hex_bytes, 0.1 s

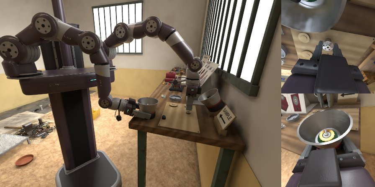R 35 309 616, 94 33 9, 10 0 -99, 84. L 265 280 631, 0 100 0, -33 1 -94, 37. Base. Camera 332, 0 31 95, 100 0 0

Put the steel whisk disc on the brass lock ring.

800800800800800800368788830739800800800FF0800800800
